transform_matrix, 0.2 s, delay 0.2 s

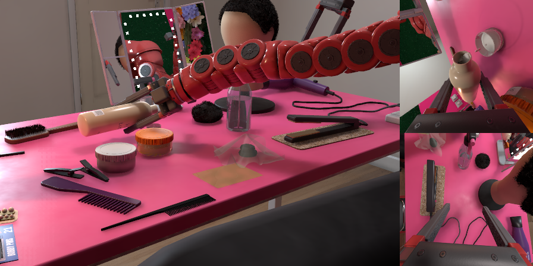R 662 42 964, 19 38 -90, 98 -16 14, 80. L 806 562 803, 64 59 -49, -58 -4 -81, 53. Camera -159 1105 1111, 74 -60 -30, -62 -78 2
right matrix: 0.095 0.977 0.190 0.662 0.909 -0.163 0.383 0.042 0.405 0.136 -0.904 0.964; gripper: 0.080
left matrix: 0.495 -0.583 0.645 0.806 -0.808 -0.036 0.588 0.562 -0.320 -0.812 -0.489 0.803; gripper: 0.053

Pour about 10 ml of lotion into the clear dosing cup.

right matrix: 0.095 0.977 0.191 0.662 0.909 -0.163 0.384 0.041 0.406 0.137 -0.903 0.964
left matrix: 0.495 -0.583 0.645 0.806 -0.807 -0.033 0.589 0.562 -0.322 -0.812 -0.487 0.804; gripper: 0.043
